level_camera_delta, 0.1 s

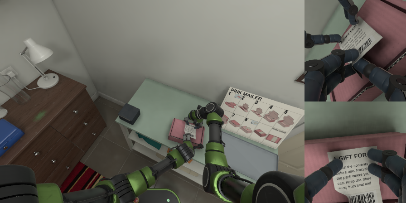R 255 893 438, 1 100 4, 95 0 -32, 34, tips 0 -26 145, 12 25 146, -12 25 147. L 219 892 355, 21 49 84, 35 77 -54, 0, tips 0 5 143, 12 -4 145, -12 -3 146. Base. Head 0 54. Camera 987, -1 82 57, 100 1 0

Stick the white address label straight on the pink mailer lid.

R499509500500500500499t500500501i500500500m500500499 L499502501500501500500t500496498i500503499m500506497 B500500500
